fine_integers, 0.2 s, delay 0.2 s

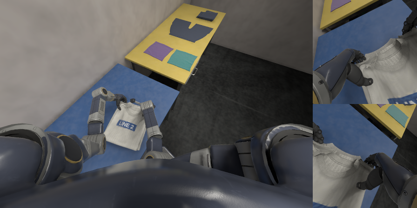R 431 87 107, -18 27 -95, 91 -31 -26, 69, tips 15 5 125, 21 89 126, 4 89 126, -12 90 122, -27 91 108. L 484 274 107, -31 -9 -95, -91 31 27, 68, tips 15 -5 124, 21 -89 125, 4 -89 126, -13 -89 122, -27 -90 109. Base. Head 0 62. Camera 98 2 861, 47 0 -88, 0 -100 0
43132,8741,10730,-23084,-16066,-72,6897,1471,513,12478,2146,8922,12579,354,8896,12553,-1245,8951,12167,-2736,9141,10843,48439,27392,10700,16734,-22809,-1548,6841,1460,-522,12434,2089,-8860,12516,376,-8866,12556,-1262,-8911,12162,-2742,-9018,10887,0,0,0,14,10820

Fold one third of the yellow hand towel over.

43615,8556,10782,-23427,-16377,-585,8234,1472,-212,12480,2147,9533,12579,352,9528,12553,-1247,9583,12168,-2729,9622,10612,48896,27061,10715,16853,-23113,-948,8182,1460,205,12436,2090,-9491,12518,375,-9496,12558,-1264,-9620,12165,-2730,-9671,10667,-3,3,0,14,10801
